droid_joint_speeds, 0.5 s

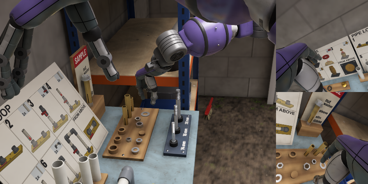R joints 89 86 -71 103 -130 75 -99, 462 -523 123, -1 1 -100, 55 -83 -1, 21, tips 15 22 124, 15 72 126, 6 44 74, -10 41 66. L joints 141 11 -78 63 -104 94 -130, 602 3 448, 0 0 -100, -100 0 0, 96, tips 15 12 123, 21 -106 124, 4 -106 125, -13 -107 122. Torso joints 434. Base. Camera 527 356 597, -4 -89 -45, -99 8 -7

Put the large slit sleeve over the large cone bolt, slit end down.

[0.27, -0.36, -0.16, -1.03, 0.16, -0.33, -0.64, 0.78, 0.000, 0.000, 0.000, 0.000, 0.000, 0.000, 0.000, 0.000, 0.000, 0.000, 0.000, 0.000, 0.00, 0.00, 0.00, 0.01, 0.00, 0.00, 0.00, 0.00, 0.000, 0.000, 0.000, 0.000, 0.000, 0.000, 0.000, 0.000, 0.000, 0.000, 0.000, 0.000, 0.001, 0.000, 0.000, 0.000]
